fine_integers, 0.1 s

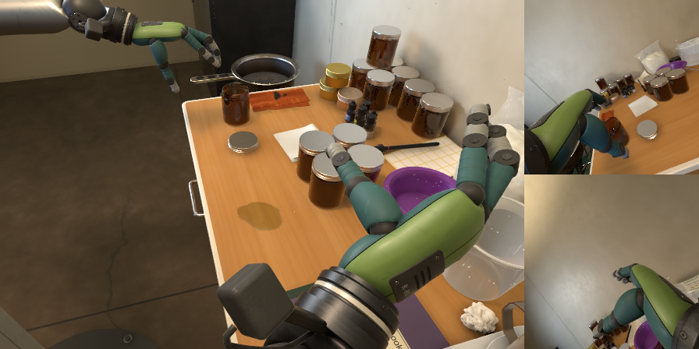R 539 -277 1000, 55 83 9, 75 -54 38, 96, tips 15 -12 123, 21 106 124, 4 106 125, -13 107 122, -28 104 102. L 522 232 840, 40 -29 -87, -87 18 -46, 90, tips 15 5 125, 21 -98 127, 4 -102 125, -12 -101 122, -28 -101 104. Camera 314 -427 1181, 36 64 -68, 87 -49 1
53860,-27685,100044,-14441,-11897,-19634,9600,1492,-1201,12307,2112,10563,12425,393,10632,12533,-1256,10666,12163,-2815,10435,10224,52249,23207,84048,-17870,22943,-7305,8969,1510,499,12490,2092,-9783,12660,400,-10157,12549,-1250,-10114,12156,-2814,-10071,10428

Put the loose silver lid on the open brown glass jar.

53863,-27714,100032,-14442,-11903,-19627,9600,1492,-1200,12307,2112,10562,12425,393,10631,12533,-1256,10666,12164,-2815,10434,10224,53782,19954,80317,-17742,23679,-4051,7972,1510,399,12490,2092,-9883,12560,399,-9823,12580,-1250,-9830,12160,-2814,-9971,10428
